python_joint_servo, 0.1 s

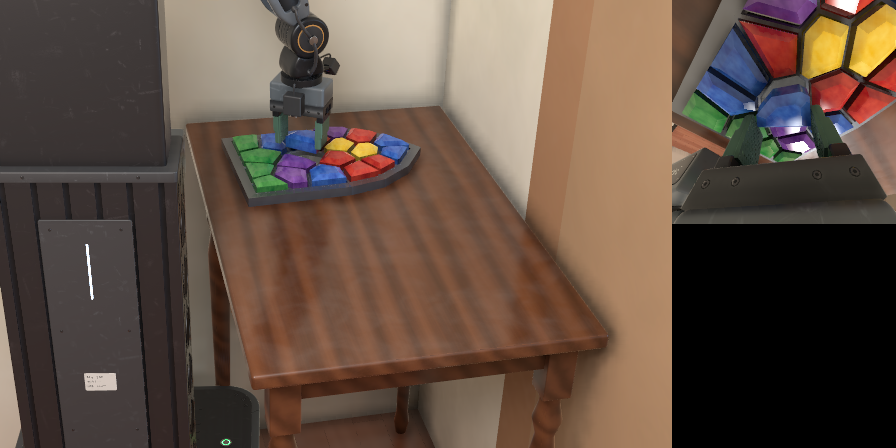R joints 67 19 133 -1 28 -46, 186 -303 841, 0 -1 -100, -36 -93 1, 60. Torso joints 460. Base. Camera -1548 -253 1680, 86 -6 -50, -5 -100 3
arm.servo_j([1.173, 0.330, 2.316, -0.009, 0.490, -0.799])
arm.gripper.move(0.060)
torso.move(0.460)
base.move(0.000, 0.000, 0.000)

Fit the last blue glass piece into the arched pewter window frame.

arm.servo_j([1.173, 0.340, 2.316, -0.009, 0.480, -0.798])
arm.gripper.move(0.053)
base.move(0.000, 0.000, 0.001)
